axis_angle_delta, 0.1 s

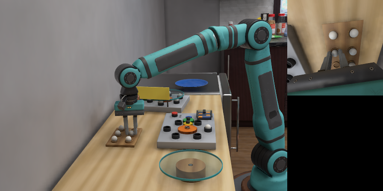R 598 380 890, 0 0 -100, 96 27 0, 22. Camera 142 1534 1392, 31 -91 -28, -95 -31 -6

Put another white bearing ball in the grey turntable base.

position: 0.0 0.0 0.0; gripper: 0.0
